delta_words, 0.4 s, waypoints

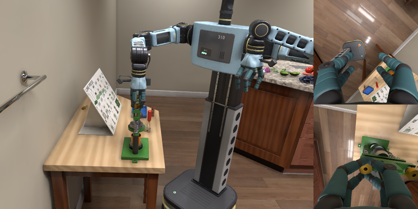R -59 425 992, 0 100 0, -21 0 98, 0, tips 21 0 127, 19 7 132, -19 1 128, -19 -5 131. L 383 290 932, 1 100 0, -80 1 -60, 54, tips 18 35 131, 19 -35 131, -19 -36 131, -19 35 131. Base. Camera 1455, 2 39 92, 100 -6 0

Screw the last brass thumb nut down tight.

R left 1 up 1 cw 58t498520487i500461467m500469473r500538467 L right 0 tipaway 0i500500500m500501500r500500500 B500500500
